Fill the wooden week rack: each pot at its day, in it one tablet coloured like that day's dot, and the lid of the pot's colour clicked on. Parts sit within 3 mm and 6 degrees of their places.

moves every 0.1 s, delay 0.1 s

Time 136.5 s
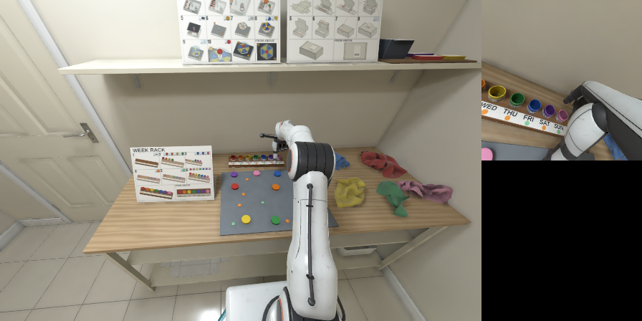C539 R561661468500600500524500597099t522485675i522648676m509563609r486557594l470555584e547565336

R498499496t500511501i500496501
R493500490t500516501i500491501
R486501480500501500500t500515501i500489501
R478503468500502500500t500513500i500490499
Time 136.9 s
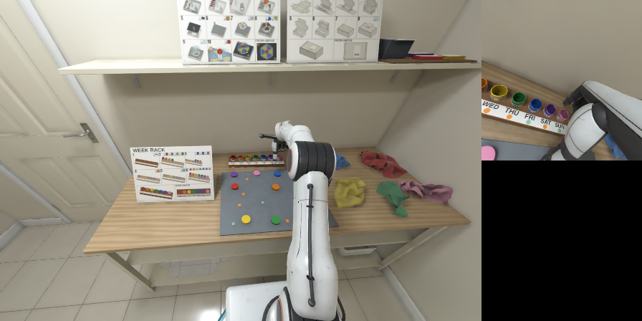C539 R560661466500600500524500597085t522495676i522641679m509562605r486557594l470555584e546563334

R472504460500502500500t500513500i500491499
R470505457500503500500t500513500i500489500
R470505458499503500500t500512500i500487500
R472505460499503500500t500510496i500487500
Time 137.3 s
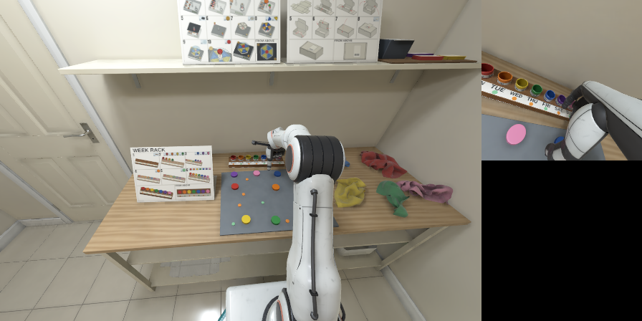C539 R549663451500600501527499596061t522512677i522626678m509562605r486557594l470555584e541553323

R473504461499503500500t500509491i500488494
R473505461499503500500t500509485i500488486
R472505461499504500500i502488480
R472505460498504500500t501504491i502490486
